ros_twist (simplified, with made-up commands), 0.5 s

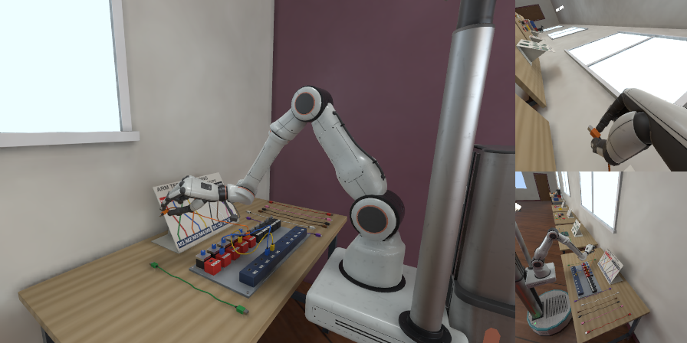R 735 151 224, 75 37 -55, 21 66 72, 4, tips 21 48 175, 23 83 177, 9 64 89, -14 61 80, -32 59 72. Base. Camera 6 700 533, 52 -83 -19, -85 -53 2

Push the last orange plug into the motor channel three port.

twist: {linear: {x: 0.000, y: 0.000, z: -0.066}, angular: {x: -0.45, y: -0.44, z: 1.26}}
gripper: {position: 0.004}
thumb: {thumb_x: 0.000, thumb_y: -0.005, thumb_z: 0.002}
index: {index_x: -0.002, index_y: 0.008, index_z: 0.001}
middle: {middle_x: 0.000, middle_y: -0.004, middle_z: 0.032}
ring: {ring_x: 0.000, ring_y: -0.008, ring_z: 0.028}
little: {little_x: 0.003, little_y: -0.008, little_z: 0.024}
cmd_vel: {linear: {x: 0.000, y: 0.000}, angular: {z: 0.000}}
